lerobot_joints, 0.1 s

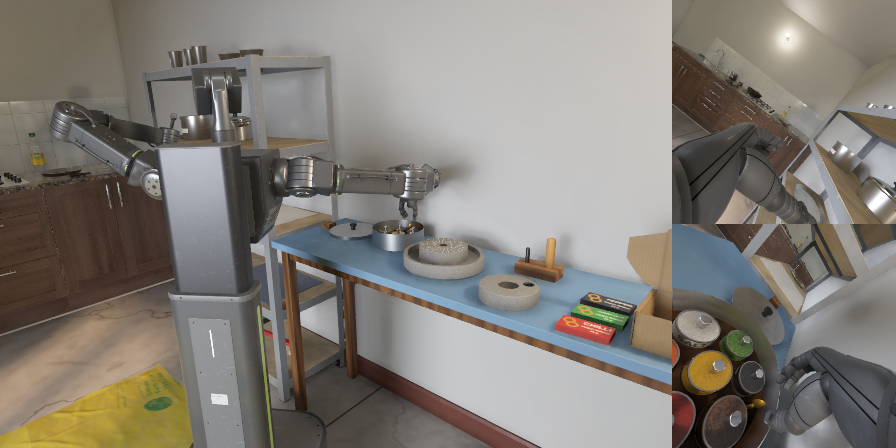R joints 64 74 -68 69 117 -54 -71, 553 -498 89, 20 -9 -98, 66 75 6, 32, tips 13 17 105, 20 62 106, 5 62 105, -9 34 56, -18 34 49. L joints 14 124 -3 141 -149 75 9, 474 382 423, 99 -4 -15, -5 -100 -6, 81, tips 13 10 103, 18 -89 104, 3 -89 105, -11 -90 102, -24 -88 86. Torso joints 673. Base. Camera -1120 -517 556, 94 17 -28, 16 -99 -5
{"right_j1.pos": 63.7, "right_j2.pos": 74.2, "right_j3.pos": -68.5, "right_j4.pos": 69.2, "right_j5.pos": 117.3, "right_j6.pos": -53.7, "right_j7.pos": -71.4, "right_grip.pos": 40, "right_thumb_x.pos": 12.5, "right_thumb_y.pos": 17.0, "right_thumb_z.pos": 104.5, "right_index_x.pos": 19.8, "right_index_y.pos": 61.7, "right_index_z.pos": 105.8, "right_middle_x.pos": 5.4, "right_middle_y.pos": 62.1, "right_middle_z.pos": 105.5, "right_ring_x.pos": -8.6, "right_ring_y.pos": 33.8, "right_ring_z.pos": 55.6, "right_little_x.pos": -17.8, "right_little_y.pos": 33.5, "right_little_z.pos": 49.5, "left_j1.pos": 13.6, "left_j2.pos": 124.1, "left_j3.pos": -3.4, "left_j4.pos": 141.1, "left_j5.pos": -149.1, "left_j6.pos": 74.7, "left_j7.pos": 9.5, "left_grip.pos": 100, "left_thumb_x.pos": 12.6, "left_thumb_y.pos": 10.3, "left_thumb_z.pos": 103.3, "left_index_x.pos": 17.8, "left_index_y.pos": -89.0, "left_index_z.pos": 104.3, "left_middle_x.pos": 3.3, "left_middle_y.pos": -89.5, "left_middle_z.pos": 105.3, "left_ring_x.pos": -10.6, "left_ring_y.pos": -90.1, "left_ring_z.pos": 102.1, "left_little_x.pos": -23.6, "left_little_y.pos": -87.9, "left_little_z.pos": 85.7, "t1.pos": 673.4, "forward.pos": 0.0, "left.pos": 0.0, "turn_left.pos": 0.0}

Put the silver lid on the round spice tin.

{"right_j1.pos": 63.8, "right_j2.pos": 75.5, "right_j3.pos": -69.0, "right_j4.pos": 74.7, "right_j5.pos": 115.0, "right_j6.pos": -48.9, "right_j7.pos": -62.4, "right_grip.pos": 56, "right_thumb_x.pos": 12.5, "right_thumb_y.pos": 9.9, "right_thumb_z.pos": 104.5, "right_index_x.pos": 19.7, "right_index_y.pos": 68.7, "right_index_z.pos": 105.8, "right_middle_x.pos": 5.3, "right_middle_y.pos": 68.7, "right_middle_z.pos": 105.4, "right_ring_x.pos": -8.6, "right_ring_y.pos": 33.8, "right_ring_z.pos": 55.1, "right_little_x.pos": -17.9, "right_little_y.pos": 32.5, "right_little_z.pos": 50.3, "left_j1.pos": 13.6, "left_j2.pos": 124.1, "left_j3.pos": -3.5, "left_j4.pos": 141.1, "left_j5.pos": -149.1, "left_j6.pos": 74.7, "left_j7.pos": 9.5, "left_grip.pos": 100, "left_thumb_x.pos": 12.6, "left_thumb_y.pos": 10.3, "left_thumb_z.pos": 103.3, "left_index_x.pos": 17.8, "left_index_y.pos": -89.0, "left_index_z.pos": 104.3, "left_middle_x.pos": 3.3, "left_middle_y.pos": -89.5, "left_middle_z.pos": 105.3, "left_ring_x.pos": -10.6, "left_ring_y.pos": -90.1, "left_ring_z.pos": 102.1, "left_little_x.pos": -23.6, "left_little_y.pos": -87.9, "left_little_z.pos": 85.7, "t1.pos": 673.4, "forward.pos": -0.1, "left.pos": 0.0, "turn_left.pos": 0.0}
